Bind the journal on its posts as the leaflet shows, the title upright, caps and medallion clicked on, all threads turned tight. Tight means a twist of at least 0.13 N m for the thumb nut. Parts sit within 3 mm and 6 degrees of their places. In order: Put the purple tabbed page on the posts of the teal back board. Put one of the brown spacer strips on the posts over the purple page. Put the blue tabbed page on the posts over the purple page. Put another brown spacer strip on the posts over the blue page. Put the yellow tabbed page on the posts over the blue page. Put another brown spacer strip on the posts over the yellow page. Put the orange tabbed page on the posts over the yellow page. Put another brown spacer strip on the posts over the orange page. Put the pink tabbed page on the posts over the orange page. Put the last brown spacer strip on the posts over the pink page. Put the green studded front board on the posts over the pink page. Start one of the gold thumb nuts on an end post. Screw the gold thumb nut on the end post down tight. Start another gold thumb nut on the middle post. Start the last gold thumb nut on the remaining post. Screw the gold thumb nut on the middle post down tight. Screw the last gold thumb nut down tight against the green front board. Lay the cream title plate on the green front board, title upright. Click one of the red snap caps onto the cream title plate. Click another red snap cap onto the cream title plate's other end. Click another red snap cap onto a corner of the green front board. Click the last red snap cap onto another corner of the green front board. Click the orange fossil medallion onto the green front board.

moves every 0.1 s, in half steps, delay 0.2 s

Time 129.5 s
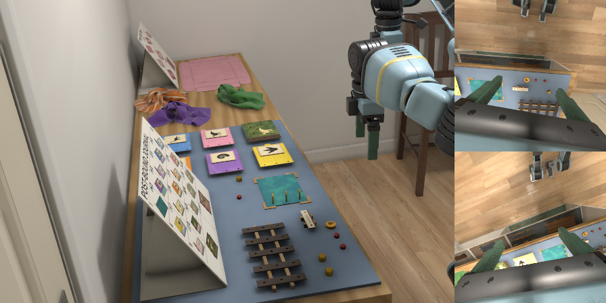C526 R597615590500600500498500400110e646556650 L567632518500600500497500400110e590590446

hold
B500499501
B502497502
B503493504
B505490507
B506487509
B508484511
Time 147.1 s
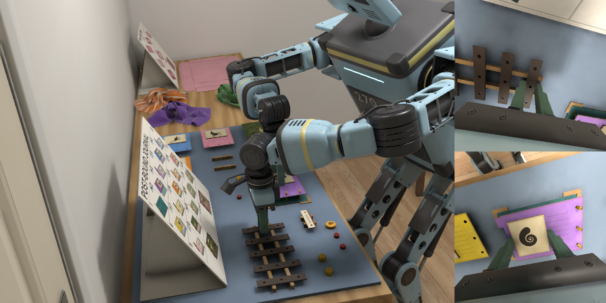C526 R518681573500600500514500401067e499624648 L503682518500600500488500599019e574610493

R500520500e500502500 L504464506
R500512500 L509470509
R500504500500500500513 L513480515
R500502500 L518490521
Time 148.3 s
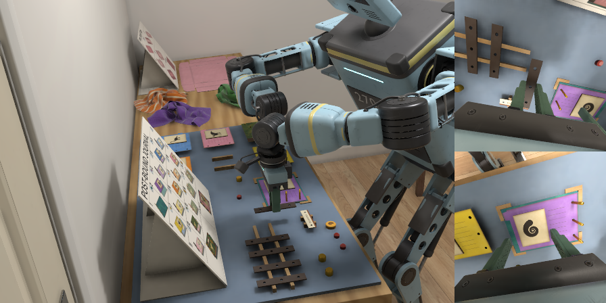C526 R516678575500600500514500401080e498622650 L513675529500600500487500599019e577605489

R436492568 L520500526
R430496574 L522500524
R430496574e503490576 L522500524
R430496574e504484574 L520500522
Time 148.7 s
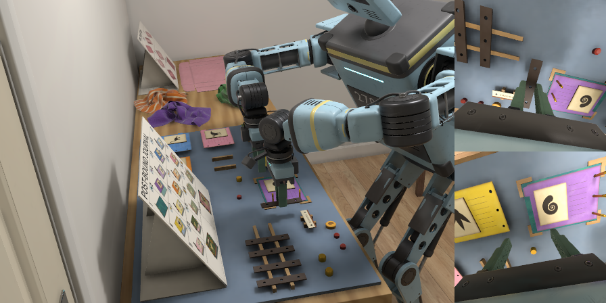C526 R501675591501600500514500401080e497620668 L518675535500600500487500599019e578603489

R430494574 L518500519
R430494574 L513500515
R430494572500502502500 L509498511
R432498574 L507500507
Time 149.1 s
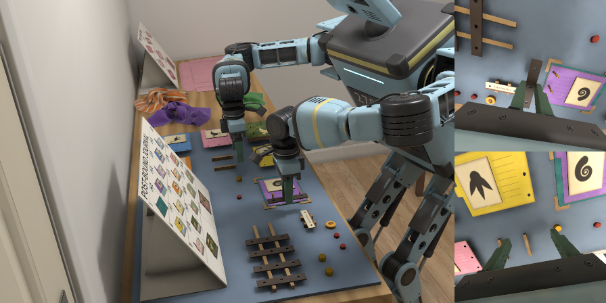C526 R488674605501600500514500401080e498618680 L522675539500600500487500599019e578603489

R430496574 L504500504
R430494572e513490539
R430494572e513488535 L500500500498498500500
R430494572e513492531
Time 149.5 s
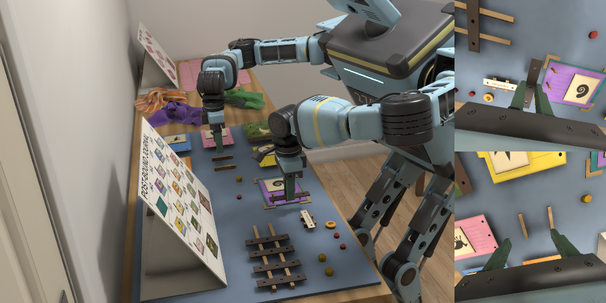C526 R471673624501600500513500401080e501617694 L523675541500600501487499599019e578603489

R430498574e510494525
R430496574
R432494574
R432494574 L500500500
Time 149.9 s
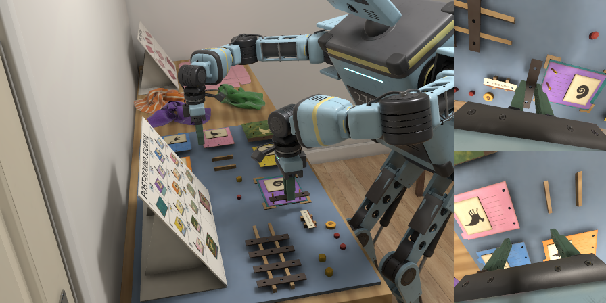C526 R455672640501600500513500401080e504615700 L523675541500600500486500599019e578603489

R432496572
R437496566
R445498557
R456498546
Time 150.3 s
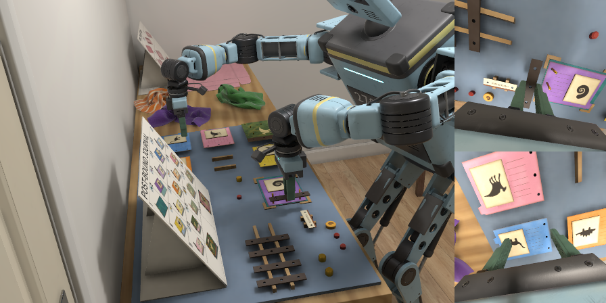C526 R442671654501600500513500401080e504615700 L523675541500600500486500599019e578603489

R467498533
R480498520
R489498511
R495500506
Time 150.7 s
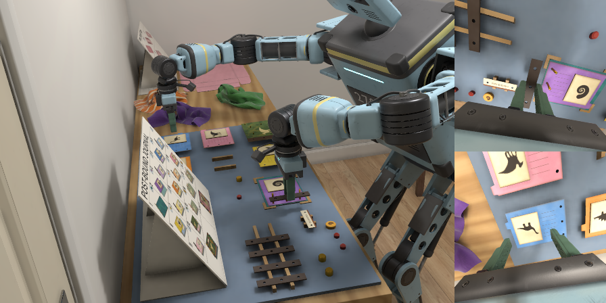C526 R433670663501600500513500401080e502615697 L523675541500600500486500599019e578603489

R498500502
hold
hold
hold
R502514500498500500500e504498506 L497500516
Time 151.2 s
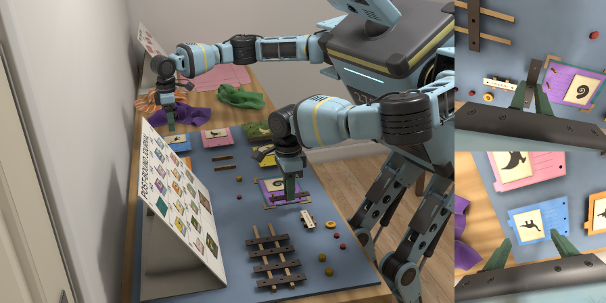C526 R433670664500600501513501401080e502615697 L523675541500600500487500599019e578603489

R502530500 L497500532
R502542502 L496502543500502500500
R502546502 L495504541
R502540502 L495502531
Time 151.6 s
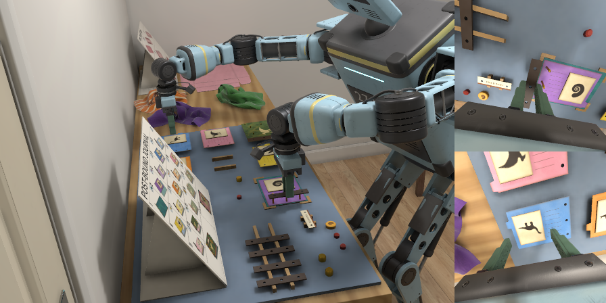C526 R433676664500600500513500401080e503617697 L522675546500600500487500599019e575603492

R502532500498498502500 L496502520
R500522500 L499504512
R500514500500500500500 L501506506
R500508500 L500506502
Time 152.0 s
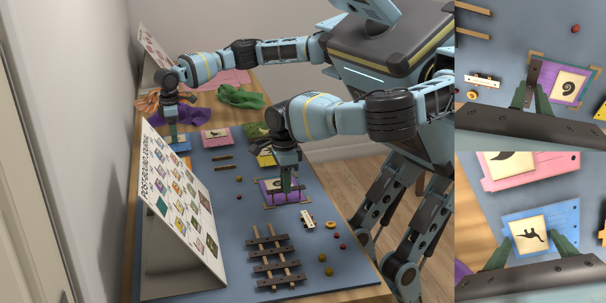C526 R433683664500600499514499401080e503620698 L522676551500600500487500599019e572603495

R500504500500500500478 L500508500
R500504500 L500510500
L500512500
L498514500
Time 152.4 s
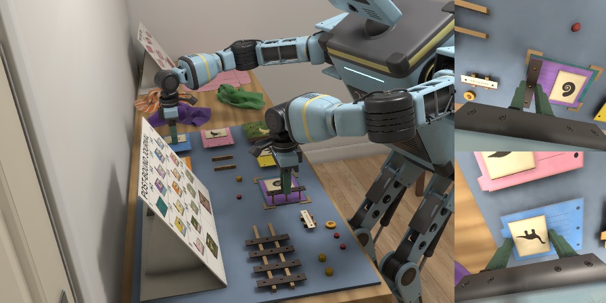C526 R433684664500600499514499401068e503620697 L522677552500600500487500599019e572604495

L498514500
hold
hold
hold
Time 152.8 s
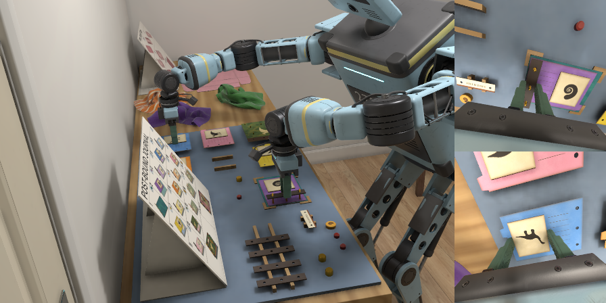C526 R433684664500600499514499401067e503620697 L522680552500600500487500599019e571606496

R500498502 L500510500
R502488500 L500518500
R507470493 L500522500
R517458485 L500518500
R530464471 L500512500
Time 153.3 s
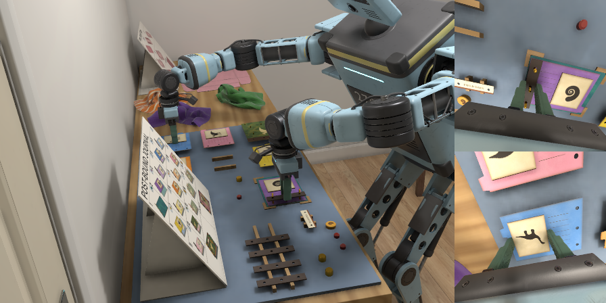C526 R434682664500600499514499401067e503619698 L522682552500600500487500599019e571608496

R543476458 L500506500500500500513
R559488445e505492516
R571496434500500498500e503492510 L500500500
R576500429e500498504 L500494500
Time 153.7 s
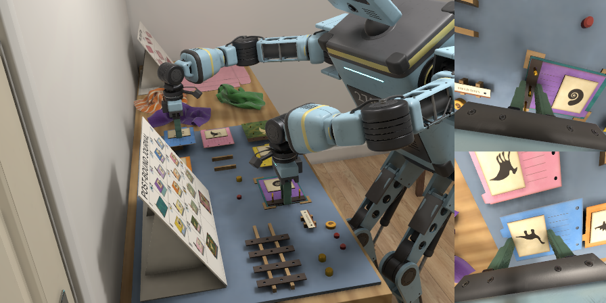C526 R441675657499600499514499401067e505617702 L522685552500600500487500599031e571608496

R576500429e500502498 L500486500e500486498
R576500429e495502492 L500472500e506476497
R576500429e493502485 L500460498
R576502427e490506479 L497458490
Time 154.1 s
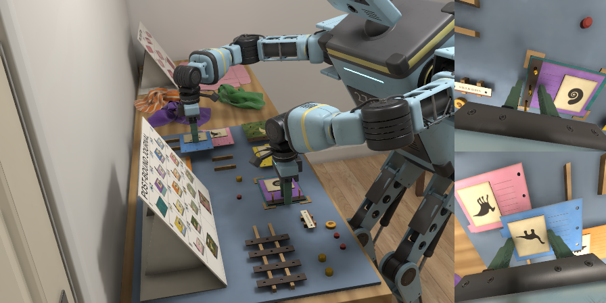C526 R456675643500600500514500401067e505617703 L522683552500600500487500599032e571607496

R576502427e488504473 L492460479500500500504
R576500429502498498500e485502465 L487470461
R574498429e482502457 L479478444
R576500427e482504451 L473490422
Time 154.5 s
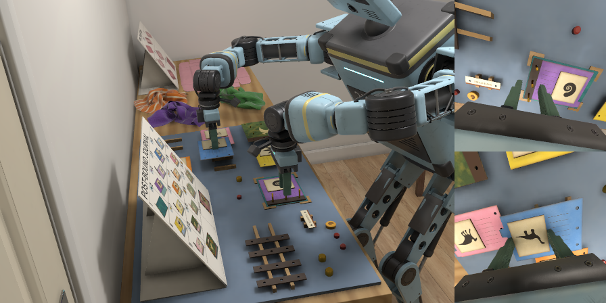C526 R473675628500600499514499401067e503617699 L521675549500600500487500599036e573602494

R576502429e483506447 L468498406
R576500429e485506443 L465500399
R576500429e486508433 L465502401
R574500427e488508427 L470502410
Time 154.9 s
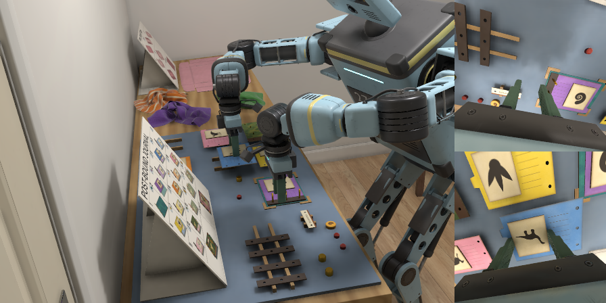C526 R489675612500600500514500401067e500618688 L515672533500600500487500599036e577602490

R572500430e490504425 L473500422
R569500436e494504426 L479500438
R559500445e498504432 L484500453
R548500456 L487498471
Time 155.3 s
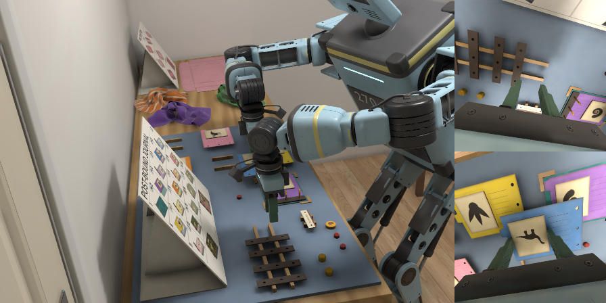C526 R508675594500600500514500401067e497620669 L507672512500600500487500599036e580605488

R535500467 L493500485
R522500480 L497500494
R513500489
L500500500
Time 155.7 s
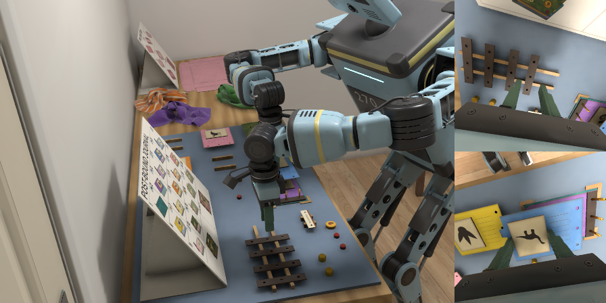C526 R517675585500600500514500401067e497620660 L505672506500600500487500599036e579605488

hold
hold
hold
hold
